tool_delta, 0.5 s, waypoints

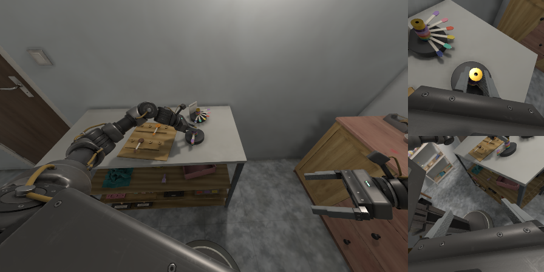R 307 383 156, -79 56 24, 43 24 87, 110. L -61 542 597, 66 67 34, 46 0 -89, 28. Camera 630, 0 72 70, 100 0 0

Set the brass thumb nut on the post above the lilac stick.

R501500501500500500500 L498500501500500500494
